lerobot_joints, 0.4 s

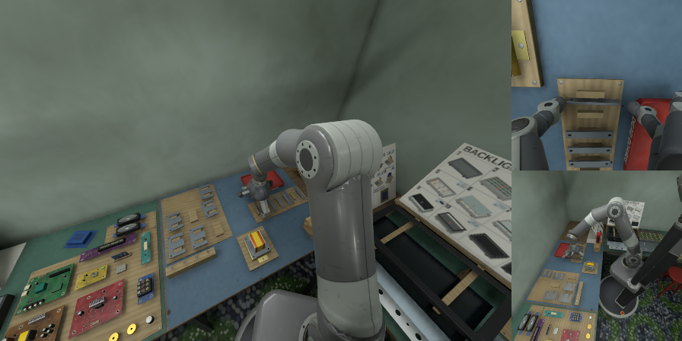R joints -24 29 7 108 -17 49 -16, 519 259 31, 2 2 -100, 81 58 3, 103, tips 0 -64 176, 30 123 159, 0 63 178, -30 122 159. Torso joints 666. Base. Camera 22 173 734, 72 14 -68, 20 -98 0
{"j1.pos": -23.7, "j2.pos": 28.6, "j3.pos": 6.8, "j4.pos": 108.1, "j5.pos": -17.0, "j6.pos": 48.6, "j7.pos": -15.8, "grip.pos": 68, "thumb_x.pos": 0.0, "thumb_y.pos": -64.1, "thumb_z.pos": 175.6, "index_x.pos": 30.3, "index_y.pos": 122.7, "index_z.pos": 158.8, "middle_x.pos": 0.0, "middle_y.pos": 62.5, "middle_z.pos": 178.0, "ring_x.pos": -30.3, "ring_y.pos": 122.0, "ring_z.pos": 159.4, "t1.pos": 665.5, "forward.pos": 0.0, "left.pos": 0.0, "turn_left.pos": 0.0}

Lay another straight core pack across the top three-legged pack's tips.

{"j1.pos": -23.8, "j2.pos": 29.3, "j3.pos": 6.7, "j4.pos": 108.5, "j5.pos": -16.7, "j6.pos": 47.2, "j7.pos": -15.2, "grip.pos": 68, "thumb_x.pos": 0.0, "thumb_y.pos": -64.5, "thumb_z.pos": 175.5, "index_x.pos": 30.3, "index_y.pos": 125.9, "index_z.pos": 155.6, "middle_x.pos": 0.0, "middle_y.pos": 62.0, "middle_z.pos": 177.7, "ring_x.pos": -30.3, "ring_y.pos": 125.6, "ring_z.pos": 156.0, "t1.pos": 665.5, "forward.pos": -0.1, "left.pos": 0.0, "turn_left.pos": 0.0}
